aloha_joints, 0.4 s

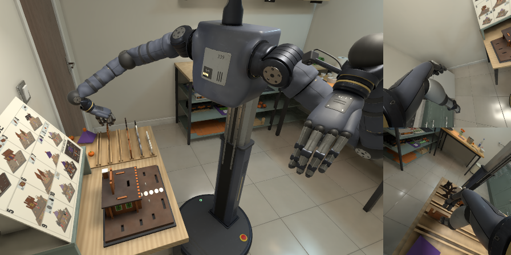R joints 48 60 -73 58 88 -101 -158, 365 -542 99, -7 -15 -99, -92 40 0, 22, tips 15 28 125, 24 66 126, 6 65 126, -10 40 66, -22 39 59. L joints -22 57 73 139 86 -109 18, 288 425 448, 0 0 -100, -100 0 0, 96, tips 15 12 123, 21 -106 124, 4 -106 125, -13 -107 122, -28 -104 102. Torso joints 898. Base. Camera 720 514 731, -58 -61 -54, -73 68 3
[-0.381, 0.988, 1.273, 2.427, 1.504, -1.897, 0.308, 1.00, 0.015, 0.012, 0.123, 0.021, -0.106, 0.124, 0.004, -0.106, 0.125, -0.013, -0.107, 0.122, -0.028, -0.104, 0.102, 0.842, 1.052, -1.272, 1.015, 1.531, -1.760, -2.750, 0.23, 0.015, 0.028, 0.125, 0.024, 0.066, 0.126, 0.006, 0.065, 0.126, -0.010, 0.040, 0.066, -0.022, 0.039, 0.059, 0.898, 0.000, 0.000, 0.000]

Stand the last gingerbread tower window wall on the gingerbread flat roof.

[-0.382, 0.989, 1.272, 2.428, 1.504, -1.897, 0.309, 1.00, 0.015, 0.012, 0.123, 0.021, -0.106, 0.124, 0.004, -0.106, 0.125, -0.013, -0.107, 0.122, -0.028, -0.104, 0.102, 0.839, 1.046, -1.275, 1.007, 1.524, -1.753, -2.748, 0.23, 0.015, 0.028, 0.125, 0.023, 0.066, 0.126, 0.006, 0.065, 0.126, -0.010, 0.040, 0.065, -0.022, 0.039, 0.059, 0.898, 0.000, 0.000, 0.000]
